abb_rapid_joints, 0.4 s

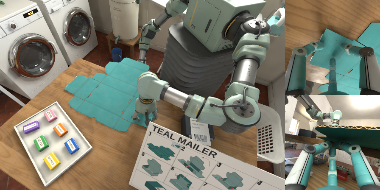R joints 28 31 -89 68 -1 96 88, 372 -49 795, 24 79 57, 97 -14 -21, 6, tips 0 -11 147, 10 6 146, -9 5 146. L joints 79 46 -89 102 -131 102 35, 496 247 844, 1 0 -100, 98 19 1, 47, tips 0 31 146, 28 -16 147, -28 -16 147. Torso joints 337. Base. Camera 653 531 1466, -26 -53 -81, -92 38 5
T_ROB_R: MoveAbsJ [28.3,30.9,-89.0,68.0,-0.8,96.3,87.6], vmax, fine, tool0;
T_ROB_R: g_MoveTo 5.5;
T_ROB_R: Set_thumb [0.0,-10.8,147.0];
T_ROB_R: Set_index [9.6,5.5,146.5];
T_ROB_R: Set_middle [-9.0,5.3,146.3];
T_ROB_L: MoveAbsJ [79.5,46.2,-88.9,101.7,-130.6,102.1,35.2], vmax, fine, tool0;
T_ROB_L: g_MoveTo 47.2;
T_ROB_L: Set_thumb [0.0,30.6,146.5];
T_ROB_L: Set_index [27.5,-15.9,146.8];
T_ROB_L: Set_middle [-28.4,-15.9,146.9];
Set_torso [336.7];
Set_base [0.0,0.0,0.0];

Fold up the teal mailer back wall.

T_ROB_R: MoveAbsJ [28.3,31.0,-89.0,68.1,-0.8,96.2,87.6], vmax, fine, tool0;
T_ROB_R: g_MoveTo 5.6;
T_ROB_R: Set_thumb [0.0,-10.7,147.0];
T_ROB_R: Set_index [9.5,5.4,146.7];
T_ROB_R: Set_middle [-9.6,5.3,146.5];
T_ROB_L: MoveAbsJ [77.0,51.9,-84.1,111.4,-132.5,85.9,24.2], vmax, fine, tool0;
T_ROB_L: g_MoveTo 28.0;
T_ROB_L: Set_thumb [0.0,24.6,145.9];
T_ROB_L: Set_index [19.1,-10.9,145.5];
T_ROB_L: Set_middle [-19.1,-10.9,145.7];
Set_base [0.1,0.2,0.0];
